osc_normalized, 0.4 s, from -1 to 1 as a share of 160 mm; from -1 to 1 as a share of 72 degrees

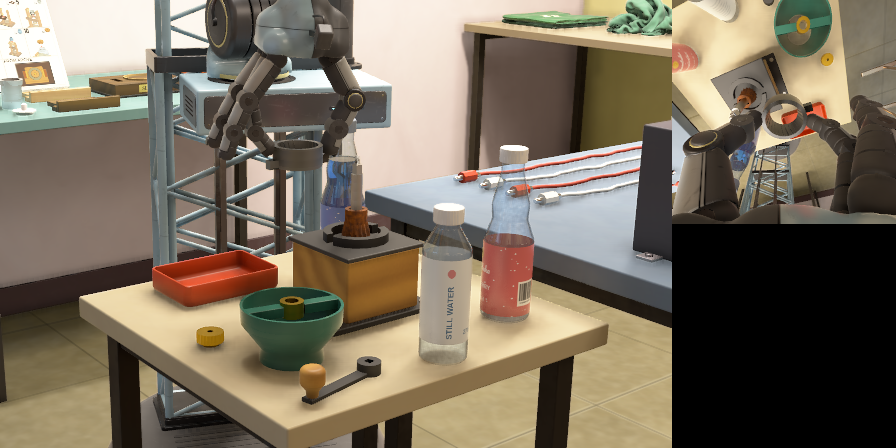R 708 -81 1048, 0 -3 -100, -4 -100 3, 57, tips 0 -41 176, 30 95 177, 0 39 178, -30 101 174. Camera 2004 -420 1318, -92 28 -27, 28 96 1

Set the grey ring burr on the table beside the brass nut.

[0.029, -0.361, -0.461, 0.005, 0.005, -0.040, 0.45, 0.000, 0.000, 0.000, 0.000, 0.000, 0.000, 0.000, 0.000, 0.000, 0.000, 0.000, 0.000]
